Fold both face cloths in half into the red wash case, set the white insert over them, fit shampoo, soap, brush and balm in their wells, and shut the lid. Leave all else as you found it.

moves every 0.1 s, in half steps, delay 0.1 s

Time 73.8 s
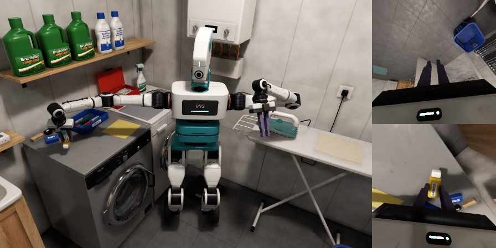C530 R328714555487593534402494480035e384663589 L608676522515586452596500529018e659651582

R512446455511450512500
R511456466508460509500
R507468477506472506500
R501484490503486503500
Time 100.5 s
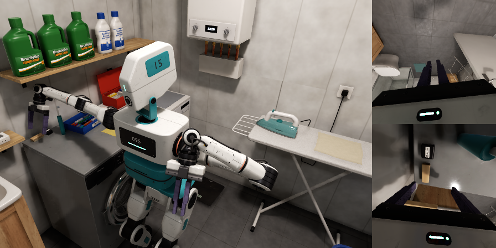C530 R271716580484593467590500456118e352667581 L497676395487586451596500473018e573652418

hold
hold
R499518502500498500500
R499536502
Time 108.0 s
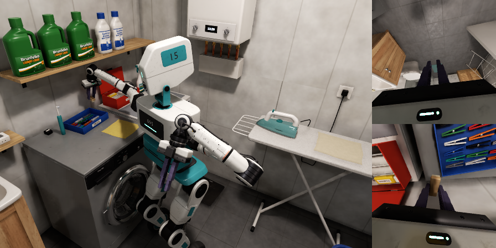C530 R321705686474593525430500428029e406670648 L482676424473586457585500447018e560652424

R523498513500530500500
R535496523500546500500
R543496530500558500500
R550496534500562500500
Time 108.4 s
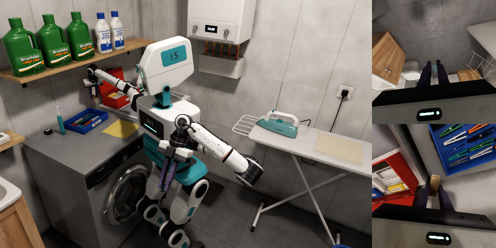C530 R327705690481593531414500450029e407670648 L482676424473586457585500447018e560652424

R557496539500562500500
R565496545500562500500
R573496554501562498500
R583496563501560498500
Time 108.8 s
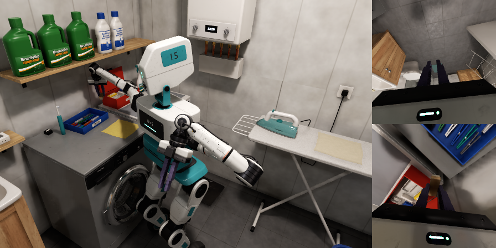C530 R341704700498593536400499495029e407669649 L482676424473586457585500447018e560652424

R589496570500558500500
R586498567502552501500
R573502556503544499500
R550512541503530499500
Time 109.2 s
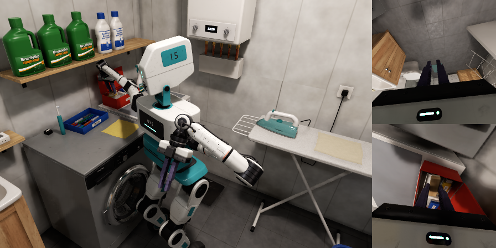C530 R359704714513594533407500537029e408666649 L482676424473586457585500447018e560652424

R530524526503518499500
R515536513
R505540504500502500500
R500526500
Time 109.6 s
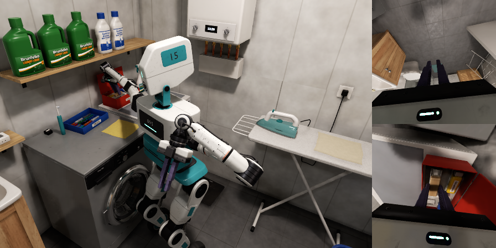C530 R365710719518593532412500548029e408666649 L482676424473586457585500447018e560652424

hold
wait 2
R500500500
R500504500
R500508500
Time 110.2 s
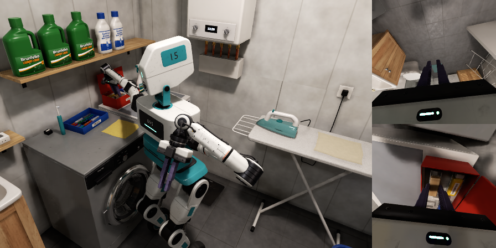C530 R365712719517593532412500548029e409668650 L482676424473586457585500447018e560652424

R498512499
R498512499
R500512500
R500510500
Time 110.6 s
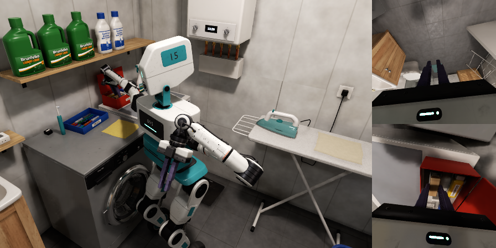C530 R365714719518593532412500548029e409669649 L482676424473586457585500447018e560652424

R500510500
R500512500
R500510500
hold
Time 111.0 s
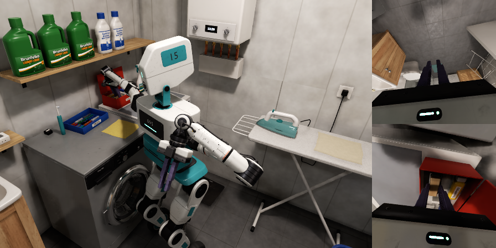C530 R365717719518593532412500548029e409670649 L482676424473586457585500447018e560652424

hold
R500502500500500500500
hold
hold
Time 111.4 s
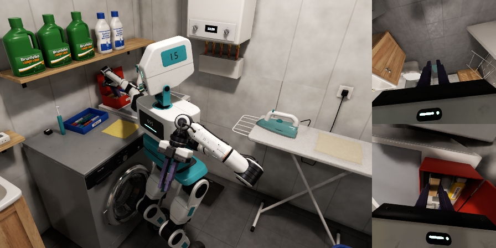C530 R365717719517593533412500548029e410671650 L482676424473586457585500447018e560652424

hold
hold
R500500500
hold
hold
hold
R500500500500500500510
R500500500500500500508
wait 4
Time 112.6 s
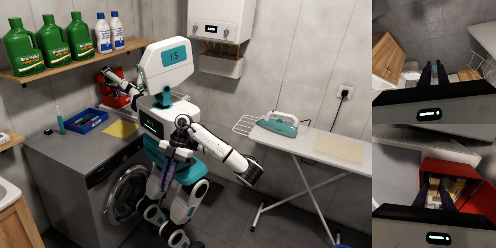C530 R365717719517593532412500548039e410671650 L482676424473586457585500447018e560652424

R500490500
R500468500497500501500
R495450496
R487452490500496500500
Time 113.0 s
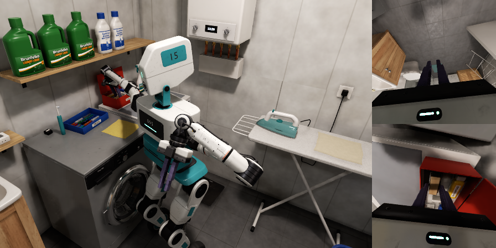C530 R365714719517593532412500548037e409669650 L482676424473586457585500447018e560652424

R469466480501490498540
R439486462500482500540
R414502446498474499540
R403512434498470499540
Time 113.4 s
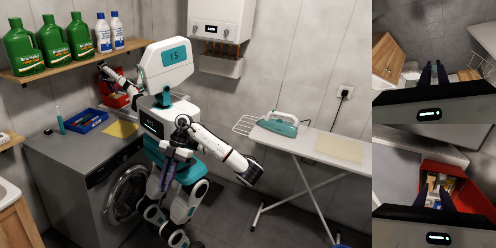C530 R358706714514593533409500541037e405666648 L482676424473586457585500447018e560652424

R401516427497468501540
R405514420497464501533
R410510413497462501500
R411508409496462501500
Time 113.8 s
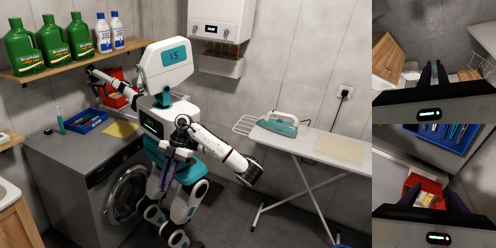C530 R337709698506594534402500517084e398666645 L482676424473586457585500447018e560652424

R414508406496460501500
R416506405497458501500
R419506404497458501500
R421504402496460501500
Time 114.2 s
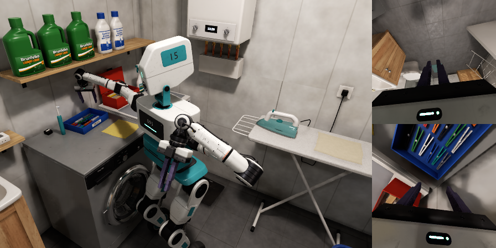C530 R318711678496594534401501487084e392665641 L482676424473586457585500447018e560652424

R423502398496460499500
R425500397496458499500
R425500397497458501500
R428498396497460501500
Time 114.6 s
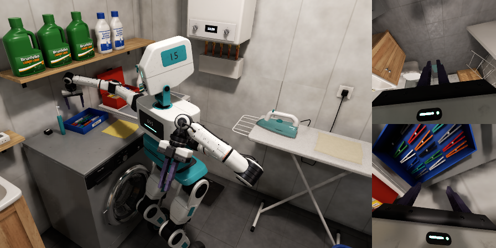C530 R301711655487595529410501457084e383661635 L482676424473586457585500447018e560652424

R433494393496460499500
R435490392496458499500
R438490391498458499500e456474438
R440490389498460499500
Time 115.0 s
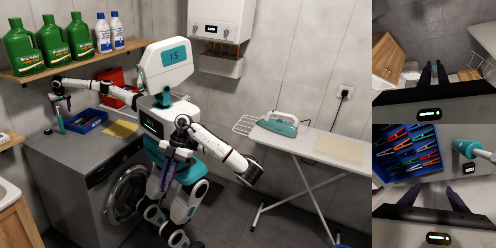C530 R286710632480595522428500431084e374657624 L482676424473586457585500447018e560652424

R443494392498462499500
R453516402499464497500
R462532421500472500500
R477544453499484502500
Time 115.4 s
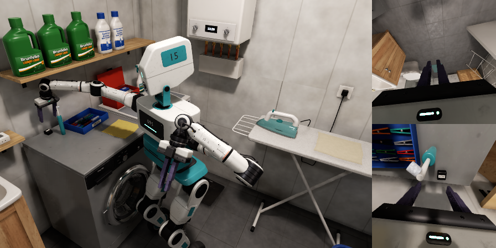C530 R274710608476596515451501413084e364653607 L482676424473586457585500447018e560652424

R489542480500492500500
R495524494
hold
hold
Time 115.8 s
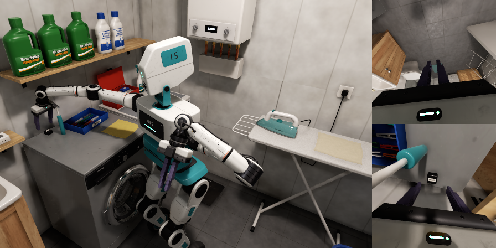C530 R270718601475596513458501409084e362656601 L482676424473586457585500447018e560652424

R501498503
hold
hold
R500524500499500502500
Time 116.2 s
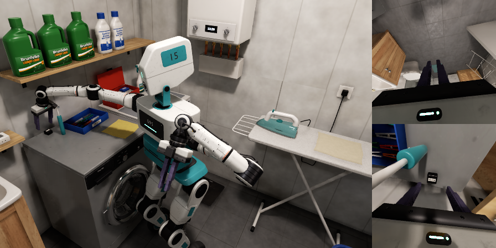C530 R270718602475596513458501409084e362656602 L482676424473586457585500447018e560652424

R500550500
R502560501
R502552501497500501500
R502528501
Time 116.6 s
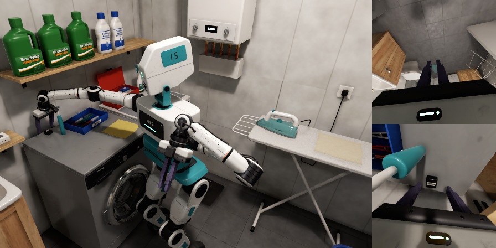C530 R271727602474596513458500409084e363659603 L482676424473586457585500447018e560652424

R500508500
hold
R501500498500500500460
R500500500500500500460
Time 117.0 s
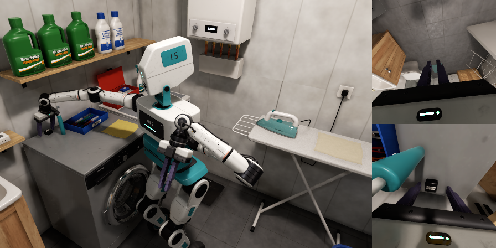C530 R271730602473596512458499409084e363661604 L482676424473586457585500447018e560652424

R500500500500500500460
hold
R500500500500500500460
R499500502500500500460
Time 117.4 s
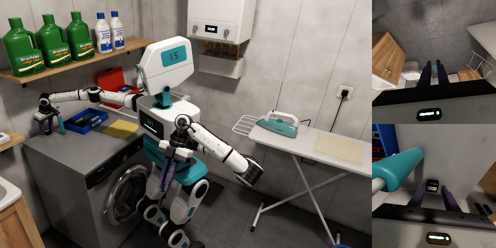C530 R271730601473596512458499409044e363661604 L482676424473586457585500447018e560652424

R500500500500500500490
R501500498500500500490
R500500500500500500490
hold
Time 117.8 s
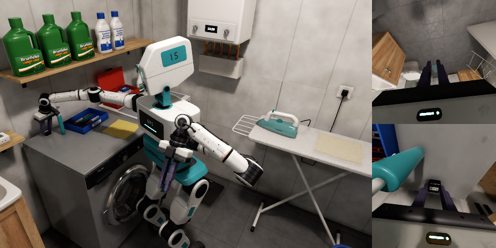C530 R271730601473596512458499409039e363661604 L482676424473586457585500447018e560652424

hold
hold
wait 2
R500470500
R503438503502502501500
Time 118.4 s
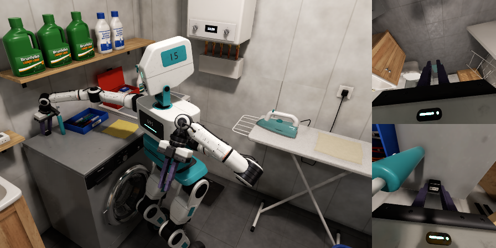C530 R271730602473596512458499409039e363661604 L482676424473586457585500447018e560652424

R510412516501504503500e511464524
R517402533503508505500
R531416556506514508500
R544438572507520511500
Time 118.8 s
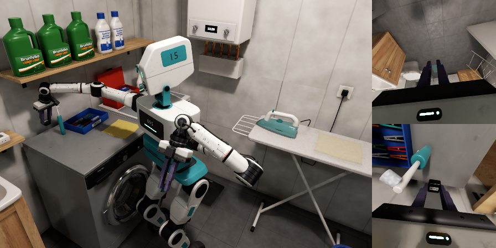C530 R273711606471595514454499411039e366654610 L482676424473586457585500447018e560652424

R562462582507522513500
R577478583509522511500
R588488580509522511500
R593494573510520509500
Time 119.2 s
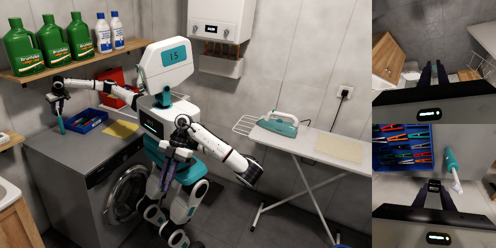C530 R288703624465590525440499420039e378658630 L482676424473586457585500447018e560652424

R596498570508520507500e578546558
R594500563508518507500
R575504548507514504500
R554502536506510502500
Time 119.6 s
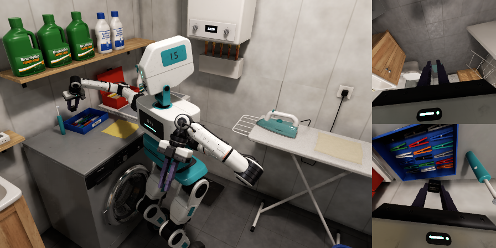C530 R308702638462585536430499428039e396668643 L482676424473586457585500447018e560652424

R528502519
hold
hold
hold
